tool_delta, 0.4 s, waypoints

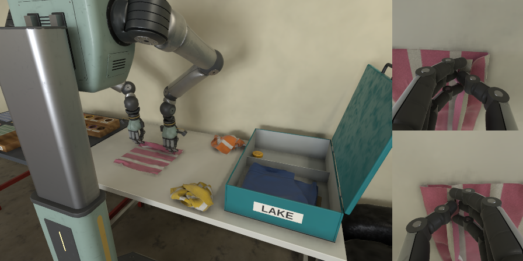R -129 603 1118, 5 99 10, -43 11 -90, 0, tips 0 -10 145, 23 -2 144, 0 8 148, -23 -3 144. L -329 604 1219, 5 99 10, 44 -11 89, 0, tips 0 8 144, 23 4 144, 0 -8 148, -23 4 144. Base. Camera 648, 0 41 91, 100 1 0

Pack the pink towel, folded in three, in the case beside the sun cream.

R501497500t500513494i500500500m500489496r500498499 L500501499500500500500t500492496i500500500m500510495r500501499 B500500500
